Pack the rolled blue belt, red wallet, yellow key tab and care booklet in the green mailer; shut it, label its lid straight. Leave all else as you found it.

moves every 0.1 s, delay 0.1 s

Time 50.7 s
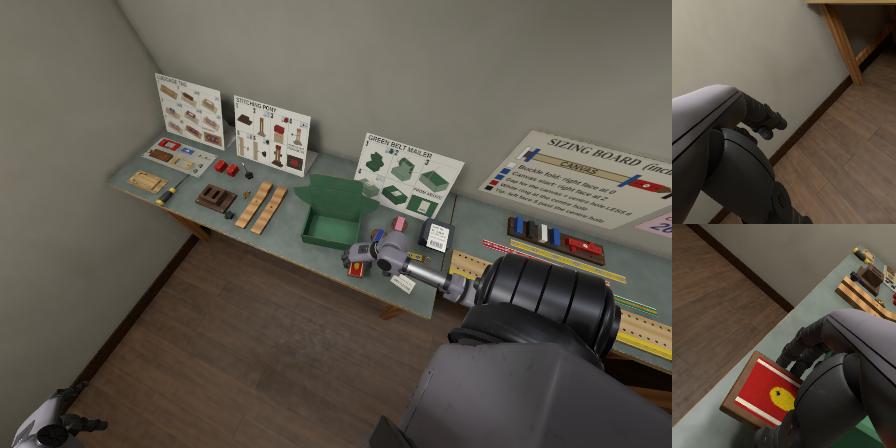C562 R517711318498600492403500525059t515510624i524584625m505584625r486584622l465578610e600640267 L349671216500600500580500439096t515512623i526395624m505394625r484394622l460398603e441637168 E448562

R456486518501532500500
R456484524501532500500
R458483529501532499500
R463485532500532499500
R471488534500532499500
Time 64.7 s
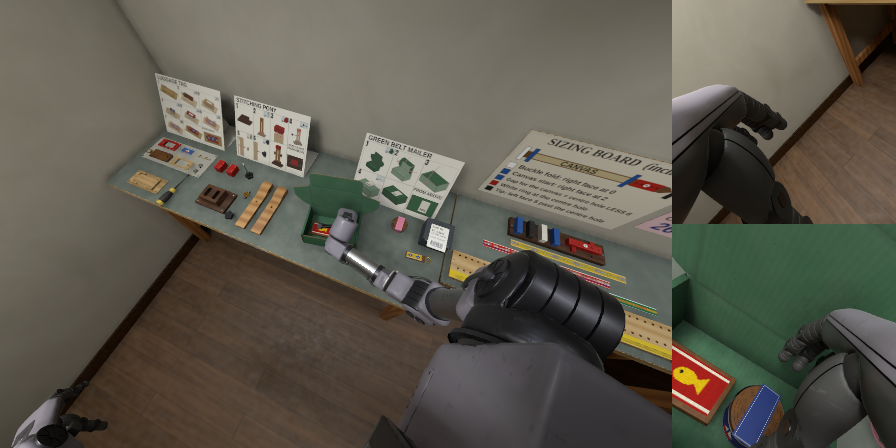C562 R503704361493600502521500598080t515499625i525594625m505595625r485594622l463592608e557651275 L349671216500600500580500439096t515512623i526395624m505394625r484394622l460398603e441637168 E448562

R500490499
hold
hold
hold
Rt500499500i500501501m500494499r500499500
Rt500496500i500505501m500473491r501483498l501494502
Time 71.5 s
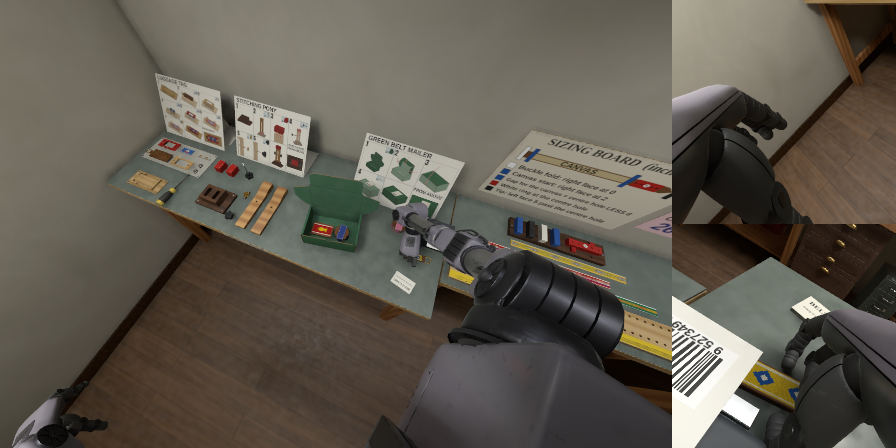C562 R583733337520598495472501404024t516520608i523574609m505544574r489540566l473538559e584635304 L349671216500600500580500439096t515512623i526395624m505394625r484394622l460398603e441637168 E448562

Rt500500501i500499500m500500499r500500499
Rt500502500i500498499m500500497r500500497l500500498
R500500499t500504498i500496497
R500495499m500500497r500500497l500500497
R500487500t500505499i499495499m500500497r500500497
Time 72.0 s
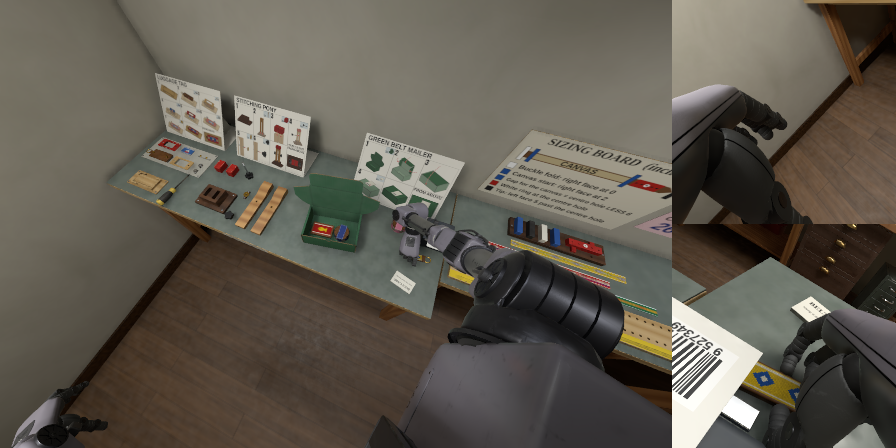C562 R583733337520598495472500404015t516526608i523568609m505544572r489540564l473538558e584635304 L349671216500600500580500439096t515512623i526395624m505394625r484394622l460398603e441637168 E448562

R501479501t501502500i500497500m500500497r500500497l500500498
R501473501m500500497r500500497l500500498
R501461500t501503499m500500497r500501497l500500498
R498453500499502500500i500496499m500500497l500500498
R486455499499509500500t501505498i500495498m500500497r500501498l500501498
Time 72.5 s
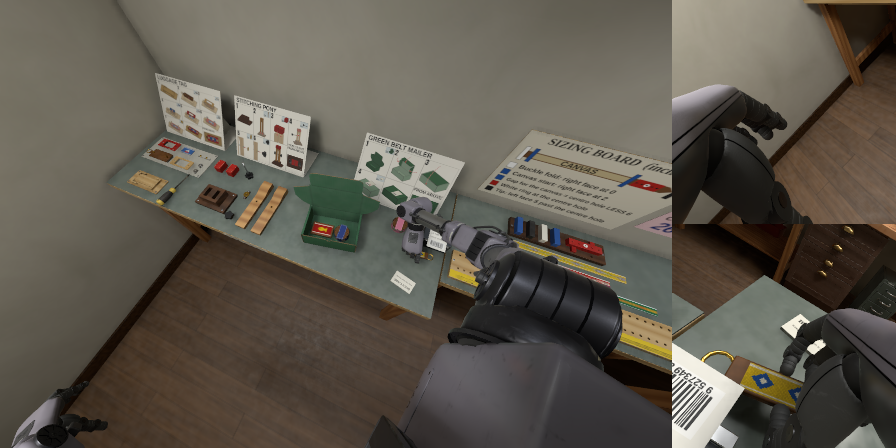C562 R583721336520598495472501404014t516526608i523567609m505544567r489540559l473538555e599628303 L349671215500600500580500439096t515512623i526395624m505394625r484394622l460398603e441637168 E448562

R471464498499517501500m500500497r500501498l500501498
R458478497499525501500t501506498i500494497m500501498
R450488497499530501500i500494498m500501498r500501499l500501499
R447493496500533501500t501507498i500493498r500501499l500501499
R446494496500533501500
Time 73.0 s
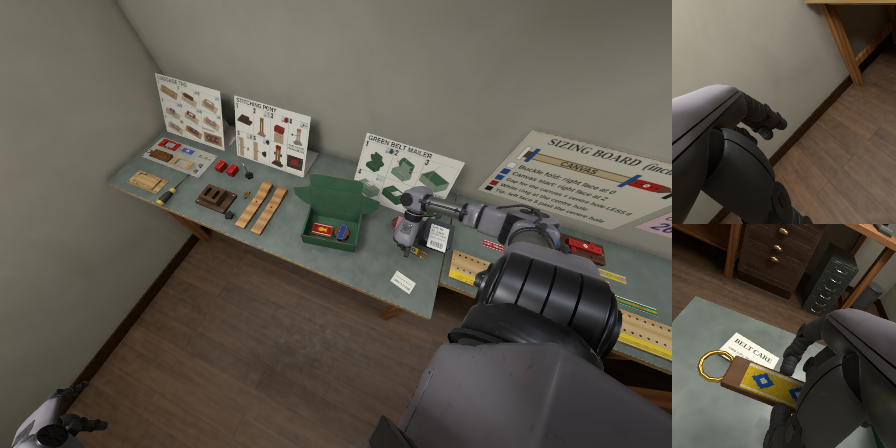C562 R567705335518598488443500418014t515527607i523567609m505545563r488542557l473539552e610615309 L349671216500600500580500439096t515512623i526395624m505394625r484394622l460398603e441637168 E448562

R448495497500533501500
R448495498500533501500
R452495500500533501500
R457495504500533501500
R461496508501534501500
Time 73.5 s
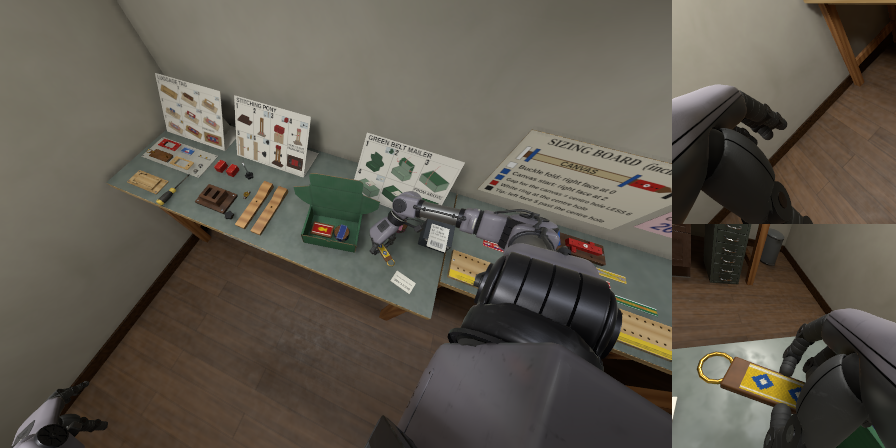C562 R541703333509598480407501462014t515527608i523567609m505545563r488543556l472539551e610617306 L349671216500600500580500439096t515512623i526395624m505394625r484394622l460398603e441637168 E448562

R466496510501533501500
R468497513501533501500
R471497515501533501500
R474497516501533501500
R476498517501533500500
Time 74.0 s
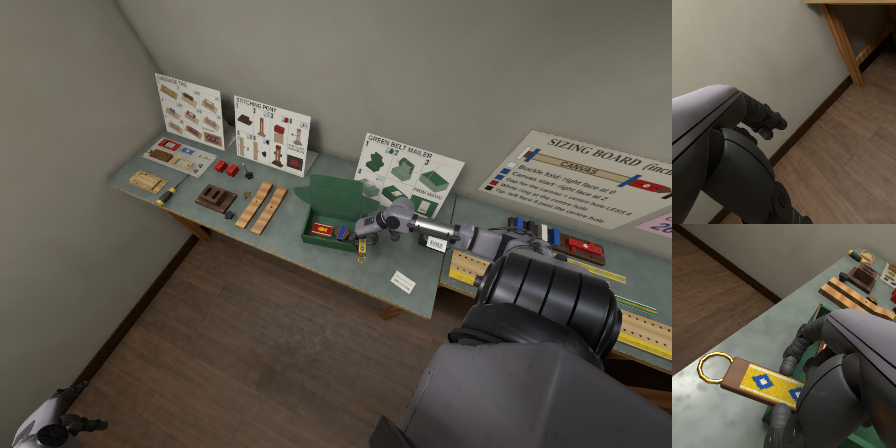C562 R523700338496598479402500520014t515527608i523567609m505545563r488543556l472539551e608625298 L349671216500600500580500440096t515512623i526395624m505394625r484394622l460398603e441637168 E448562

R477498518501534500500
R477498519501534500500
R477498519501533500500
R477498519501533500500
R478498518501533500500
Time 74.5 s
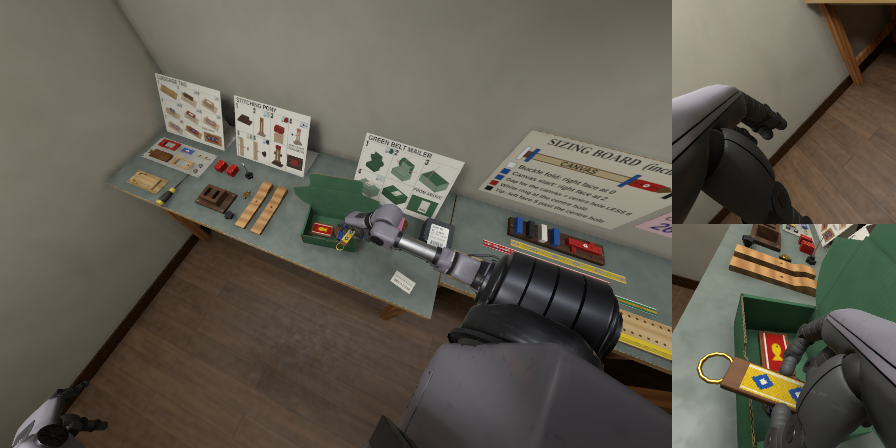C562 R511699347485598484429501571014t515527608i523567609m505545563r488543556l472539551e596639284 L349671216500600500580500440096t515512623i526395624m505394625r484394622l460398603e441637168 E448562

R478498517501533499500
R477498517501533499500
R476498518501533499500
R476498518501533499500
R477498517501531499500
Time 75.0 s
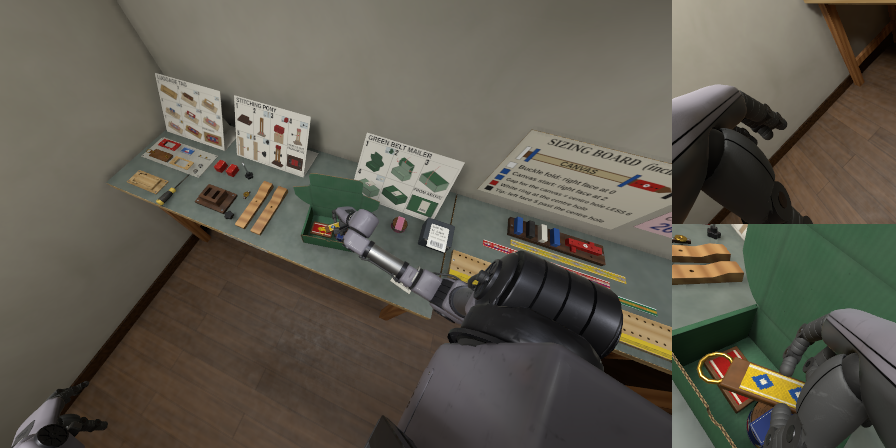C562 R500698356479598495480501598014t515527608i523567609m505545563r488543556l472539551e572649276 L349671216500600500580500440096t515512623i526395624m505394625r484394622l460398603e441637168 E448562

R481498514501526499500
R485498511501520499500
R491499506501511499500t502506499i500494498l500501499
Rt502505499i500495498
R500500500500501500500t502503499i500497499
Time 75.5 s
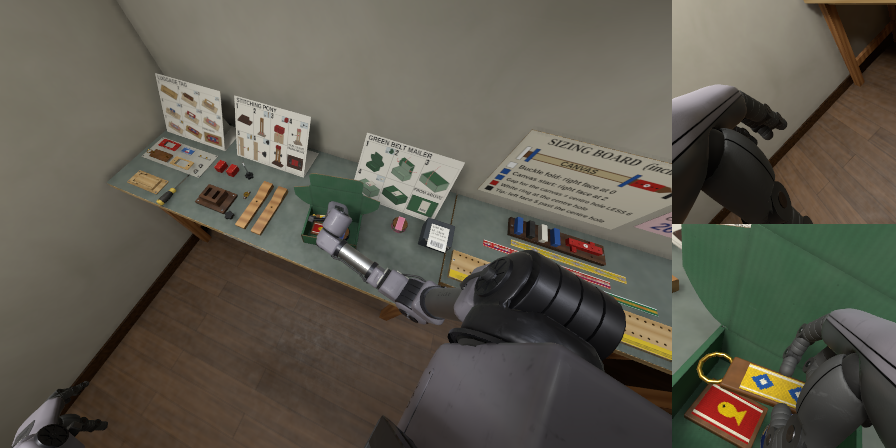C562 R491697363479598504520500598014t515527608i523567609m505545563r488543556l472540551e552650276 L349671216500600500580500440096t515512623i526395624m505394625r484394622l460398603e441637168 E448562

Rt501503499m500500502r500500501l500500501
Rr500499502l500499502
R499502501
R498509510500499500500
R497518519500498500500
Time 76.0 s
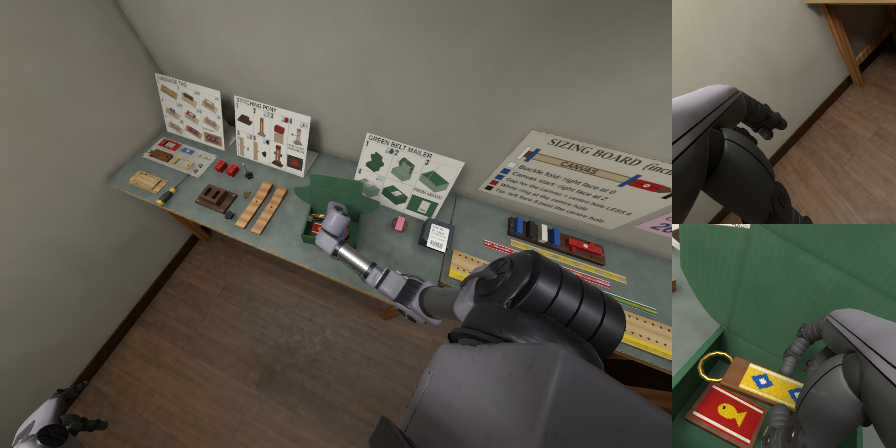C562 R491697363480598504521500598014t516526608i523567609m505545565r488542558l472539552e551650276 L349671216500600500580500439096t515512623i526395624m505394625r484394622l460398603e441637168 E448562

R497529524m500499501r500500501l500500501
R497536521501498500500t501504499
R498541512t501505498i500496498m500500499r500501500l500500499
R499542504t501506498i500495498r500501498
R500539500500500500500t501507498i500494498m500501498l500501498
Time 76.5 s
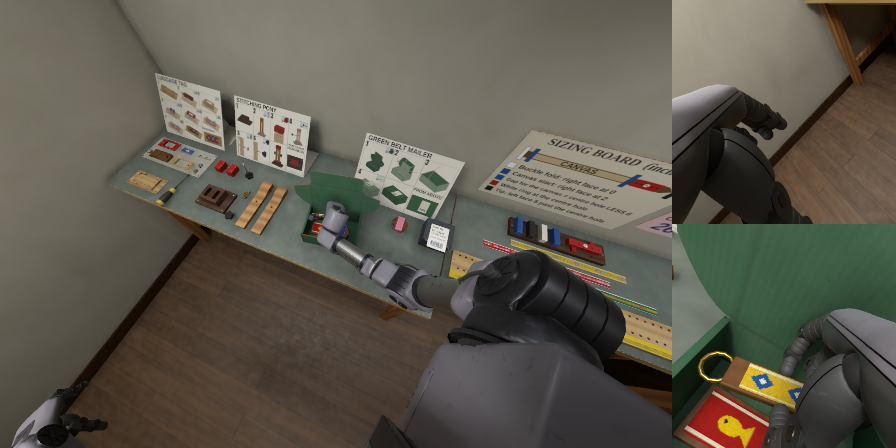C562 R489715372480598504517500598014t516526608i523567609m505544565r488542558l472539553e545647285 L349671216500600500580500440096t515512623i526395624m505394625r484394622l460398603e441637168 E448562

R500536499
R500527500t501507498i499493497r500500499
R500519500t501508498
R500509500
Rt501505499i499495499m500500499
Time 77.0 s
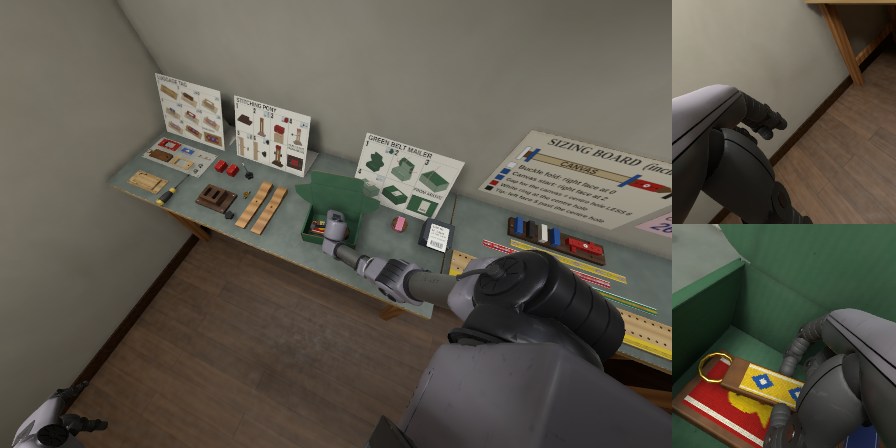C562 R489729372480598504517500598014t515527608i523567609m505545563r488543556l472540551e539645288 L349671216500600500580500439096t515512623i526395624m505394625r484394622l460398603e441637168 E448562

Rt502503499i500497499m500499500
Rm500499501r500500501l500499501
Rt501502499i500497499
Rt500501500i500499500m500501500l500500501
Rt499500500i500501500m500501499r500500499l500501499
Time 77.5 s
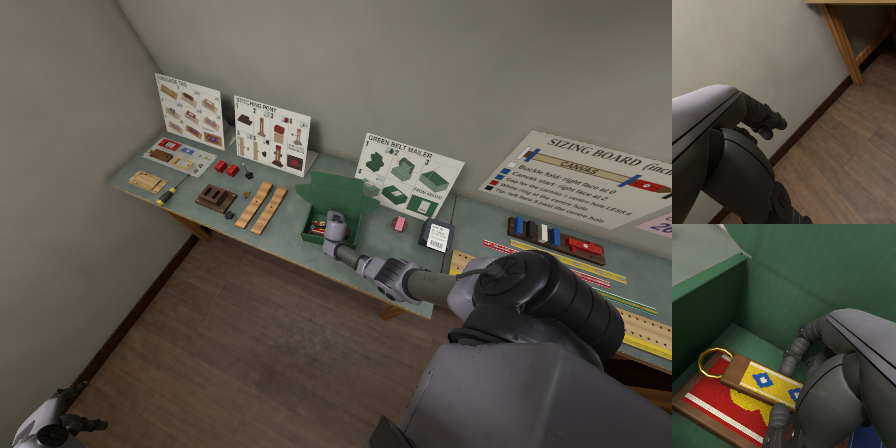C562 R489729372480598504518500598014t516526608i523567610m505544564r488543557l472540552e539645288 L349671216500600500580500439096t515512623i526395624m505394625r484394622l460398603e441637168 E448562

Rt499500500r500500499
Rt499499500
Rt500499500i500501500
Rt500497500i500503500
Rt501493500i501508499m500499503r500499503l500499503
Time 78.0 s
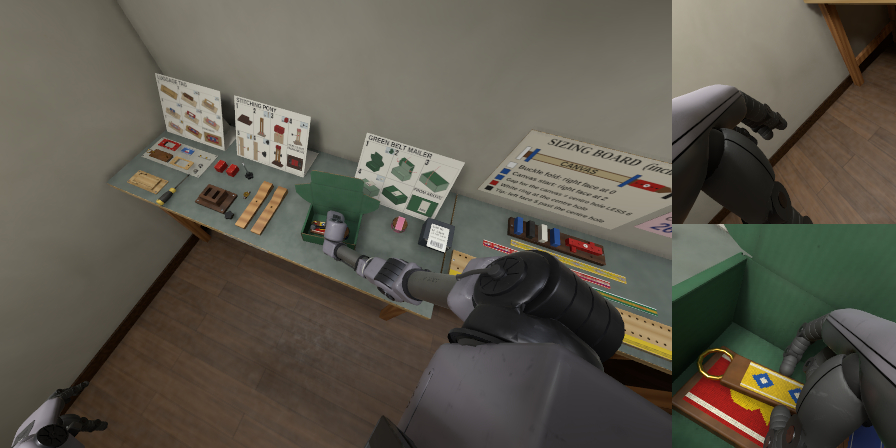C562 R489730372480598504518500598017t515525608i523569610m505545563r488543556l472540551e539645288 L349671216500600500580500439096t515512623i526395624m505394625r484394622l460398603e441637168 E448562

Rt500490501i501510499m500500506r500498506l501498505
Rt500493500i501510499m500500506r500497507l501498506
Rm500500506r500499506l500498505
Rm500499505r500500504
R500499500i500501500m500499504l500500502
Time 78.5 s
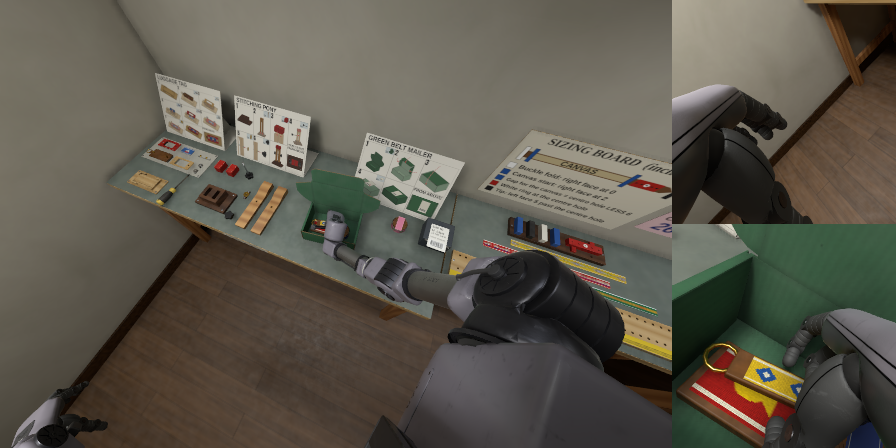C562 R489730372480598504518500598031t515516608i524580609m505544571r489540564l473538558e539645288 L349671216500600500580500439096t515512623i526395624m505394625r484394622l460398603e441637168 E448562

R500491501
R500481501i500499501m500500501r500500501l500500501
R500470499i500498501m500500501
R500462497
R500455496t501501500i500497500
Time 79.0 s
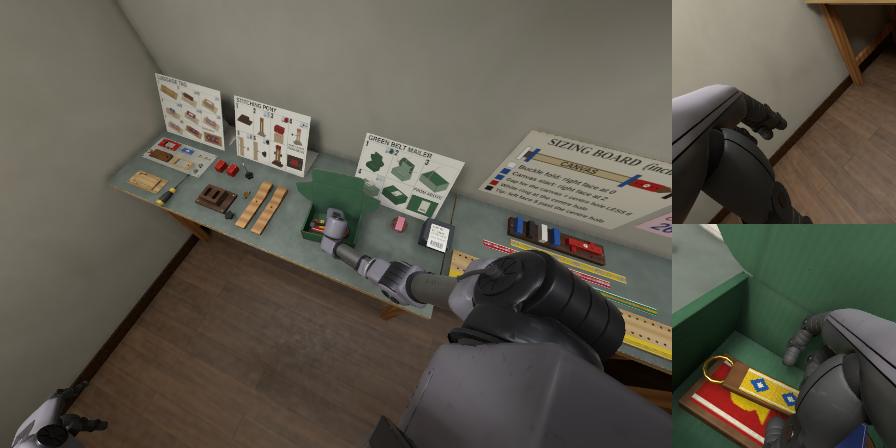C562 R489720372479598504518500598030t515516608i524579610m505544574r489540566l473538559e544648285 L349671216500600500580500439096t515512623i526395624m505394625r484394622l460398603e441637168 E448562

R501451494t500501500
R512459485499502499500
R524470475499505499500
R534487468499506498500
R539497464499507498500
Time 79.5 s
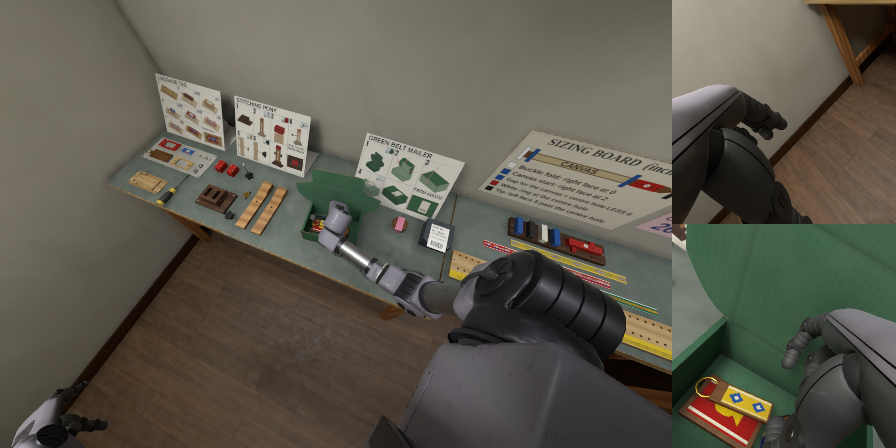C562 R494701366480598504521500598028t515516608i524577610m505543574r489540566l473537559e553650278 L349671216500600500580500439096t515512623i526395624m505394625r484394622l460398603e441637168 E448562

R541503463499507498500
R541504463499507498500
R541504463499507498500
R541503463498507498500
R541503463498507497500
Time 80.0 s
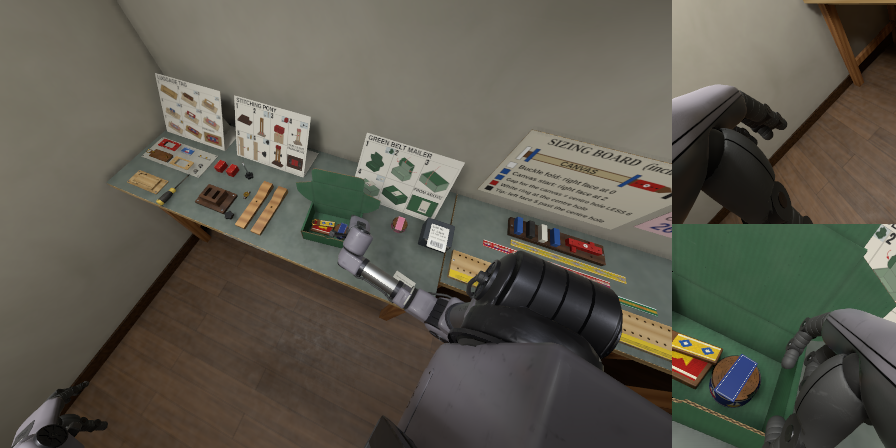C562 R517701345484599505533500594028t515516608i524577610m505543574r489540566l473537559e575650259 L349671216500600500580500439096t515512623i526395624m505394625r484394622l460398603e441636168 E448562

R541503463499507497500
R539503463499507498500
R540503463499507498500
R541503463499507498500
R540503463499507498500
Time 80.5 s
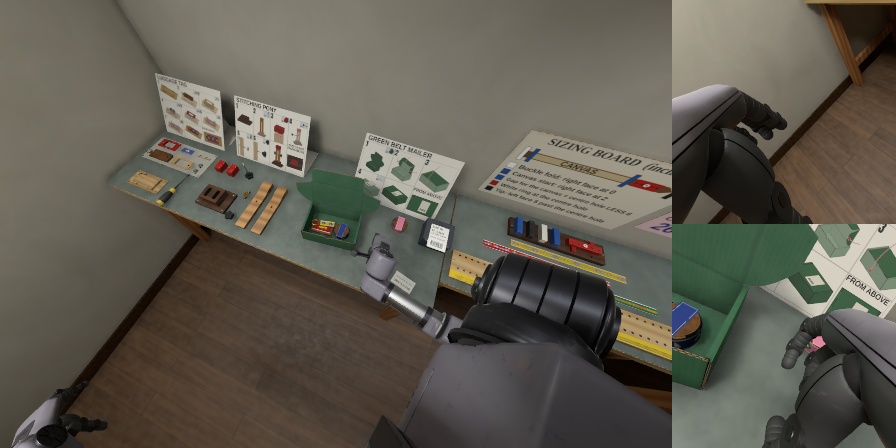C562 R538702326489599505545500589028t515516608i524577610m505543574r489540566l473537559e591642242 L349671216500600500580500439096t515512623i526395624m505394625r484394622l460398603e441636168 E448562

R539503463499507498500
R540503463499507498500
R540503464499507498500
R538502465499507498500
R533502470499506498500
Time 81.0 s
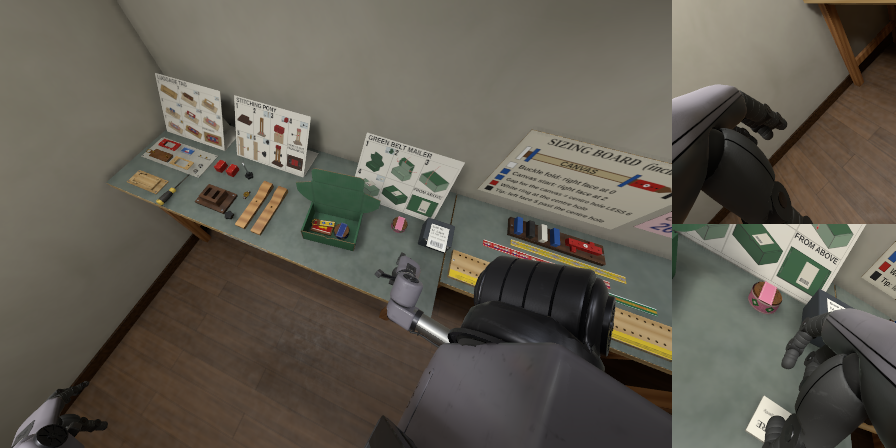C562 R557704309492600505555500584028t515516608i524577610m505543574r489540566l473537559e601632229 L349671216500600500580500439096t515512623i526395624m505394625r484394622l460398603e441636168 E448562

R524501479499504499500
R513501489
hold
hold
R500500500
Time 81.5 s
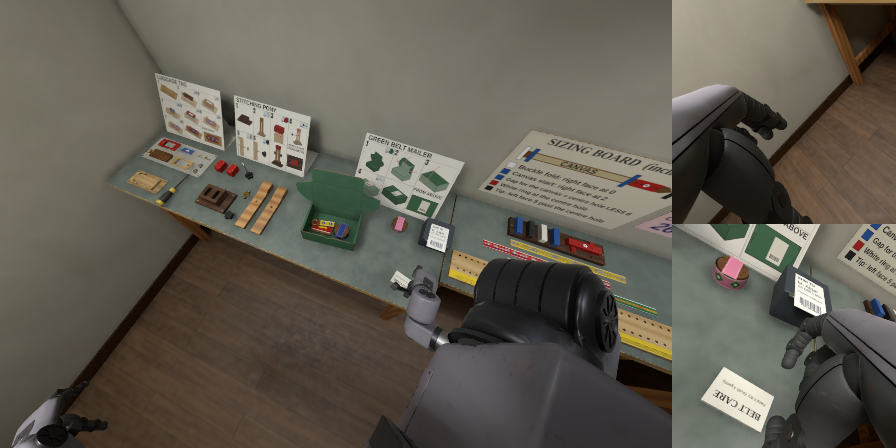C562 R568704299494600504560500580028t515516608i524577610m505543574r489540566l473537559e607624222 L349671216500600500580500439096t515512623i526395624m505394625r484394622l460398603e441637168 E448562

R500501500t500499500i500501500
R501508504t500496504i500504505
R502517510t500492510i500505508
R503526516i500505508
R503532518i500505506
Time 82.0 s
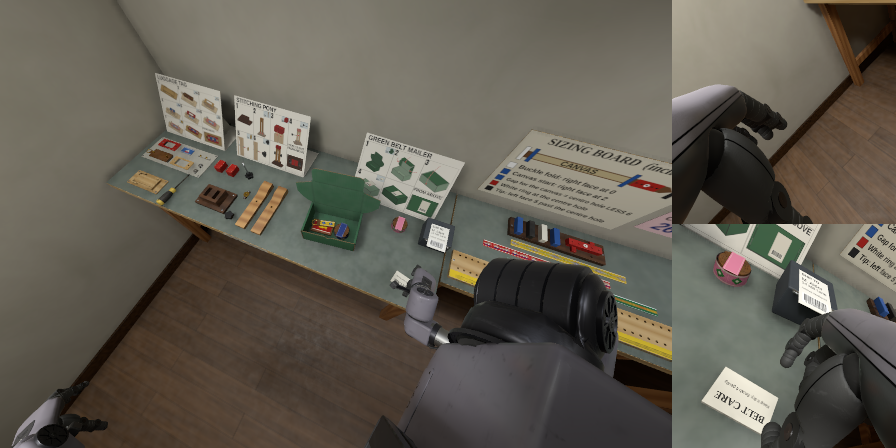C562 R568710303494600504560500580038t515509617i524582617m505543574r489540566l473537559e607627227 L349671216500600500580500439096t515512623i526395624m505394625r484394622l460398603e441637168 E448562

R503535514
R502532507t500499501
R501529502
R500526501
R500521500
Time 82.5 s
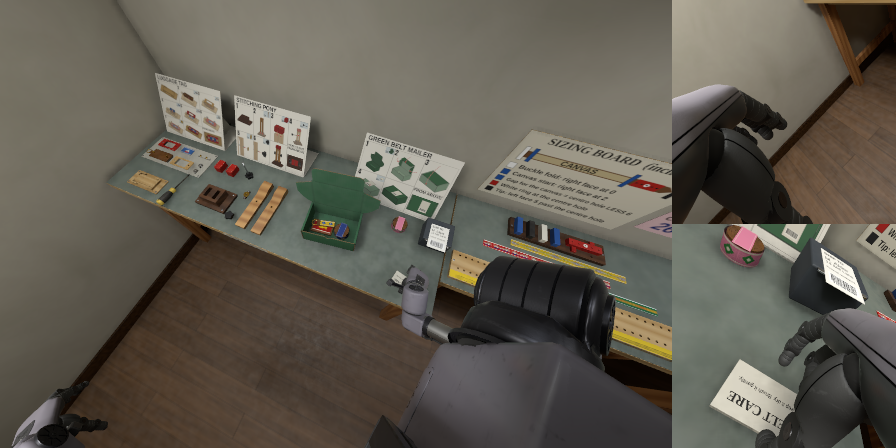C562 R569726307494600504560500580042t515508619i524586621m505543574r489540566l473537559e604633234 L349671216500600500580500439096t515512623i526395624m505394625r484394622l460398603e441637168 E448562

R500515500
R500508500
hold
hold
R500504499t501502498i500498498
R500505499t501505493i500495493
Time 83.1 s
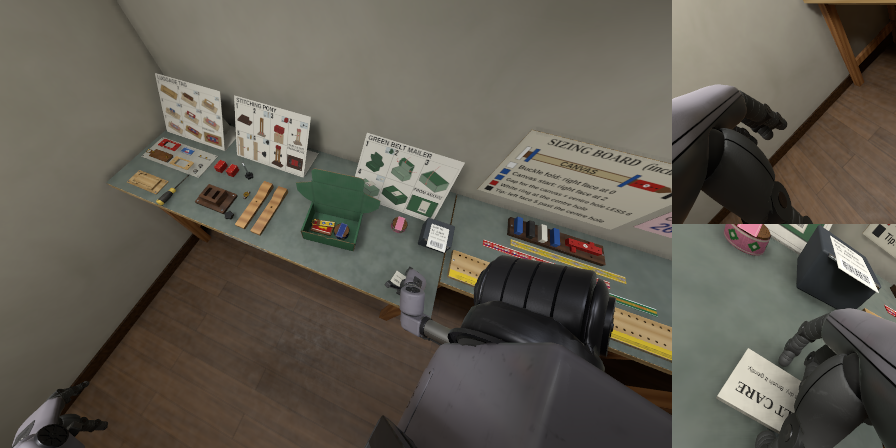C562 R569731307494600504560500580042t515507619i524585620m505543574r489540566l473537559e601635236 L349671216500600500580500439096t515512623i526395624m505394625r484394622l460398603e441637168 E448562

R500506499t501506493
R500505500t500505493i500495493
Rt500505495i500495495
R500501500t500502500i500498500
Rt500504502i500496502m500500498r500500498l500500499
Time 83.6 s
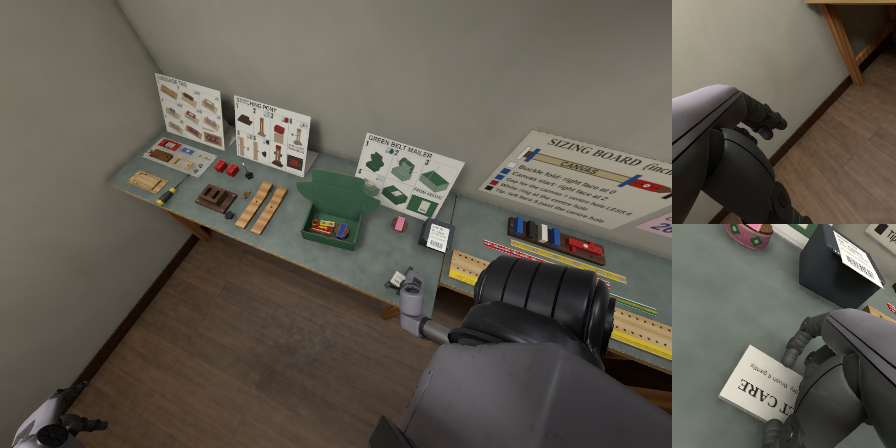C562 R569732307494600504560500580031t516515609i524579611m505543574r489540566l473537559e601636236 L349671216500600500580500439096t515512623i526395624m505394625r484394622l460398603e441637168 E448562

Rm500500497r500500497l500500497
Rt500505499i499495498m500500497
R500500500m500500497r500500497
R500491500m500500497l500501498
R500479500m500500497r500501498
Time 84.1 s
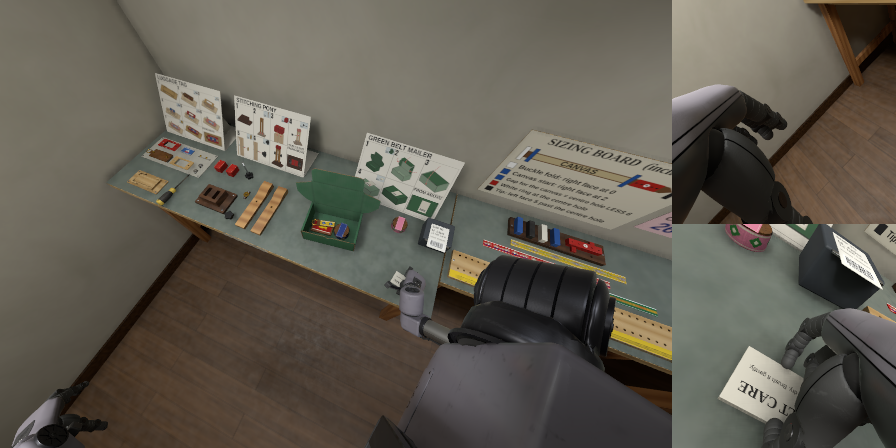C562 R569732307494600504560500580030t515515610i524578611m505544570r489540562l473538557e601636236 L349671216500600500580500440096t515512623i526395624m505394625r484394622l460398603e441637168 E448562

R497466503
R491459507500499499500t502505499i500495499m500500498r500501498l500501498
R476465518500495499500
R463477528500493500500t502507499i500494499m500500497r500501497l500501498
R455483535500491500500i499493498l500501498
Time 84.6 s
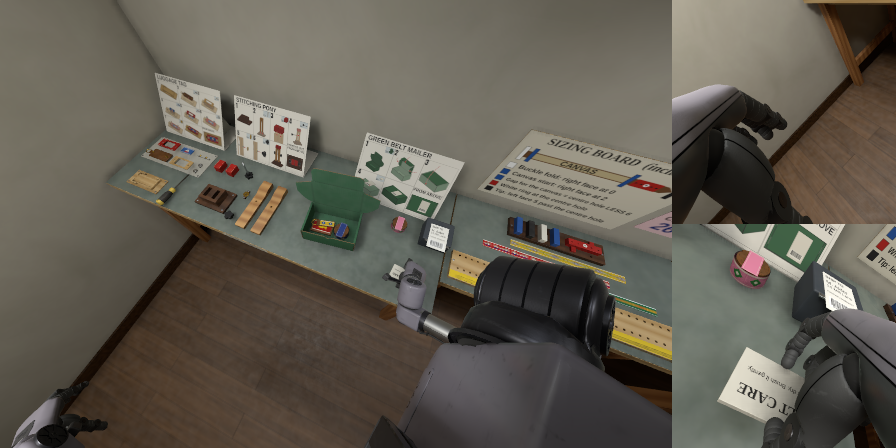C562 R563715312494600504556500583030t515515610i524577611m505544567r488542559l473539554e604633235 L349671215500600500580500440096t515512623i526395624m505394625r484394622l460398603e441636168 E448562

R455485535500491500500t501508499m500501497r500501498
R456486534500491500500r500501498
R455486534500491500500
R455486535500491500500
R455485535500491500500
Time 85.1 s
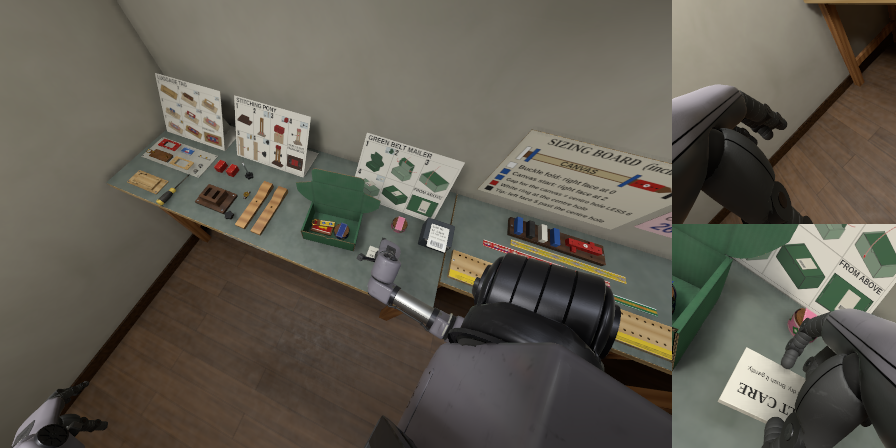C562 R537707331494600503541500591030t515516610i524578612m505545564r488543556l472540552e587646250 L349671216500600500580500440096t515512623i526395624m505394625r484394622l460398603e441637168 E448562

R455485535500491500500
R455486534501491500500
R454485535501491501500
R458486533500491501500
R465488528500493500500
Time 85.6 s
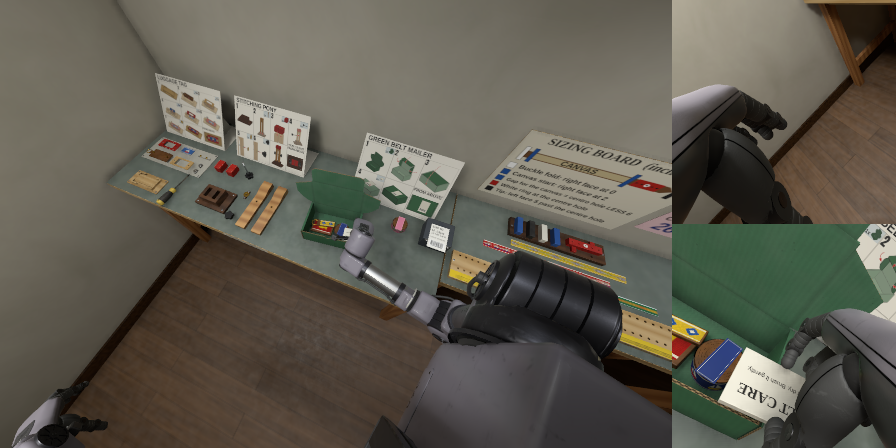C562 R516700348493600502527500596030t515516610i524578611m505545564r488543556l472540552e571651262 L349671216500600500580500440096t515512623i526395624m505394625r484394622l460398603e441637168 E448562

R473491521500495500500
R484495510500497500500
R495498504
hold
hold
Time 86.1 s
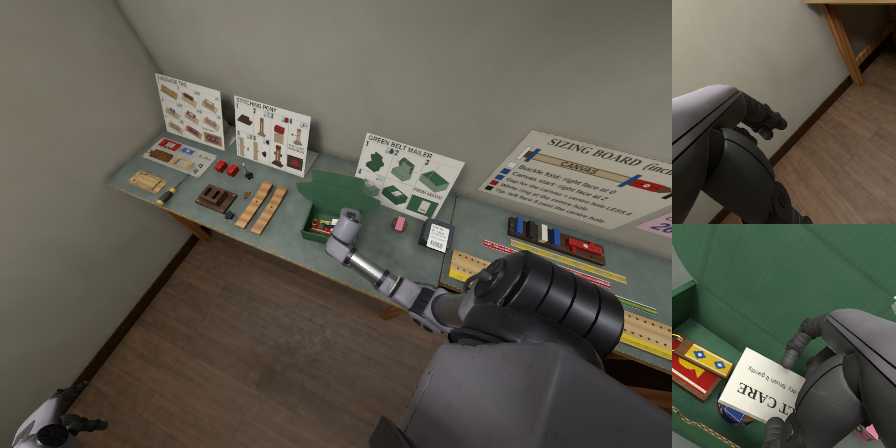C562 R506697355493600501521500598030t515516610i524578612m505545564r488543556l472540552e561651271 L349671216500600500580500439096t515512623i526395624m505394625r484394622l460398603e441637168 E448562

R499507507500501500500
R498515515500503500500
R497524521500504500500
R496531522500504501500
R497536515
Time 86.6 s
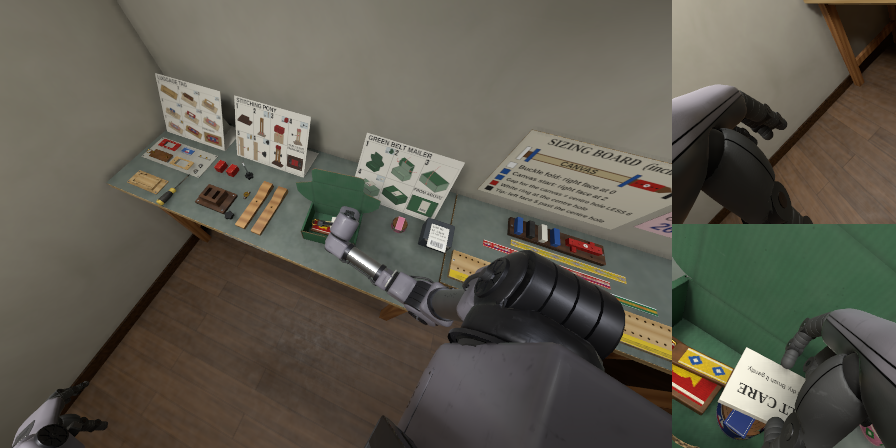C562 R505706362493600501525501597030t515516610i524578612m505545563r488543556l472540552e557650277 L349671216500600500580500440096t515512623i526395624m505394625r484394622l460398603e441637168 E448562

R499535507501501500500
R500531500
R500528499
R500521500
R500514500
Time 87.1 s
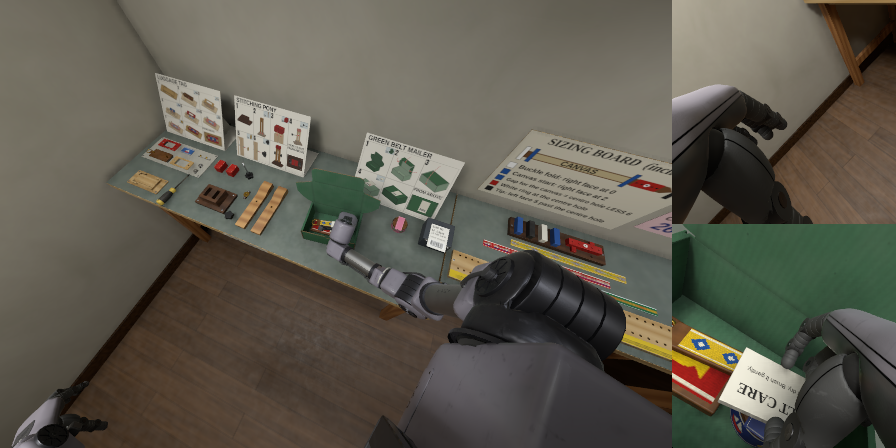C562 R505722364494600502526500597030t515516610i524578612m505545563r488543556l472540552e552650279 L349671216500600500580500439096t515512623i526395624m505394625r484394622l460398603e441637168 E448562

R500507500
hold
hold
R500500500
hold
hold
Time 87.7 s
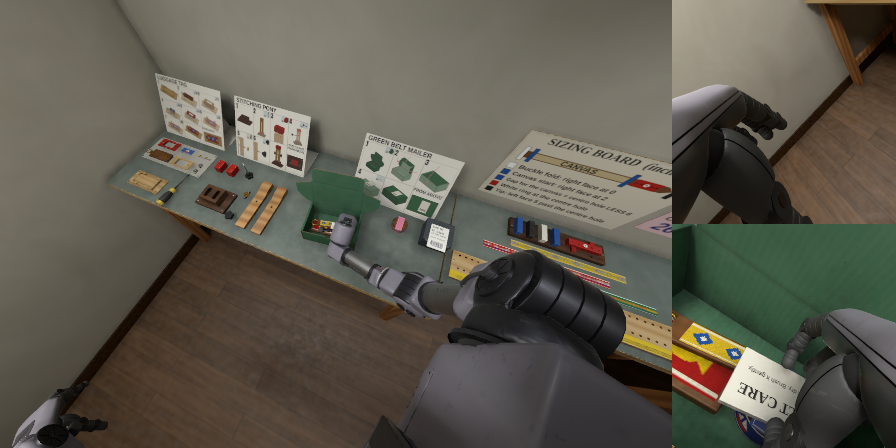C562 R504723364493600502526500596030t515516610i524578611m505545563r488543556l472540552e551650279 L349671216500600500580500439096t515512623i526395624m505394625r484394622l460398603e441637168 E448562

hold
Rt502507499i499494499m500500499l500500499
Rt501503500i500497500
Rt500500501i500500501m500500501l500500501
Rt500499501i500501501m500500501l500500501
Rt500499502i500502502
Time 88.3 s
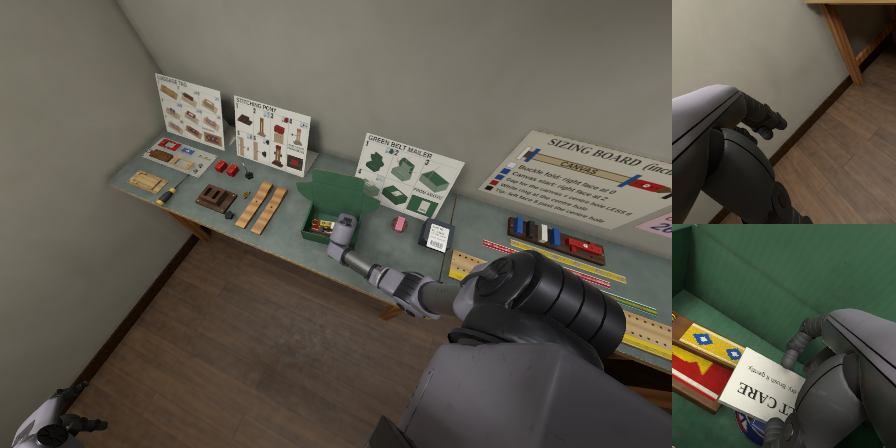C562 R504723364493600502526500597030t515516611i524577612m505545563r488543556l472540552e551650279 L349671216500600500580500439096t515512623i526395624m505394625r484394622l460398603e441637168 E448562

Rt500498502i500502502
Rt500498503i500503504
Rt500493508i501506508m500499502r500499502l500499501
Rt500494507i500506508m500499505r500499505l500499504
Rt501494505i501507506m500499507r500499505l501498505
Rt501494502i500501500m500500506r500499505l500499504
R501500496t502493502m500500505r500499505l500499503
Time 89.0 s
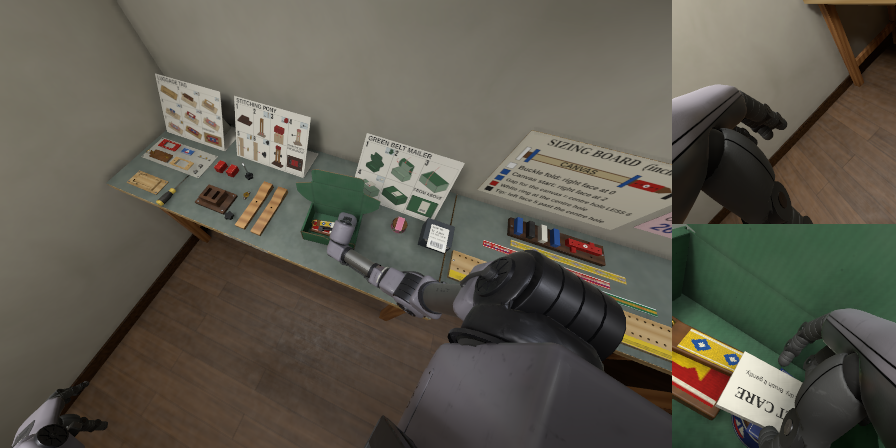C562 R504722365493600502526500597039t514511619i524587622m505543570r488542561l473538556e551650279 L349671216500600500580500439096t515512623i526395624m505394625r484394622l460398603e441637168 E448562

R501493496i500498498r500498504l500500502
R500483496m500500502r500499503
R499473499t500501499l500500501
R499466498m500500501
R499462496t499502499
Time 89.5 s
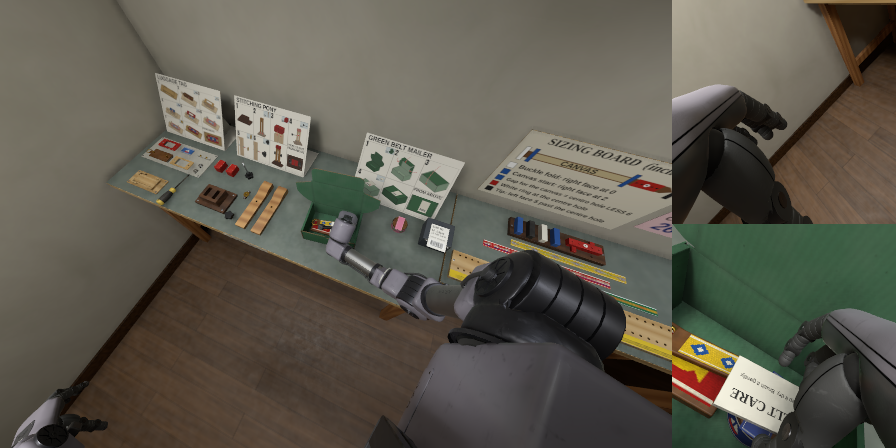C562 R504715364493600502526500596044t516505620i524585620m505543574r489540566l473538559e554650278 L349671216500600500580500439096t515512623i526395624m505394625r484394622l460398603e441637168 E448562

R499463496
R499471498
R500485499
R500494500
hold
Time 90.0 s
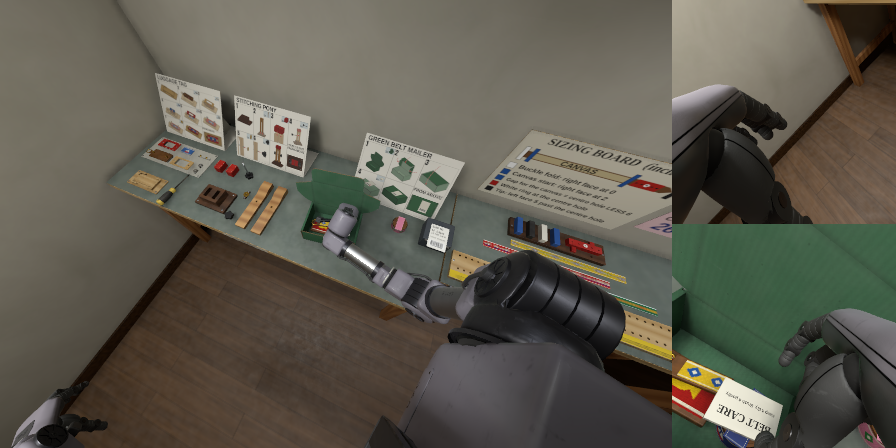C562 R504700362493600502526500597042t515507619i524585620m505543574r489540566l473538559e557650277 L349671216500600500580500439096t515512623i526395624m505394625r484394622l460398603e441637168 E448562

hold
hold
Rt500499501i500502502m500500503
Rt500494503i501508504m500503518r500498510l500499503
Rt500489504i501514505m500522540r500507535l501497521
Rt500485503i501516502m500544544r498533552l497518544
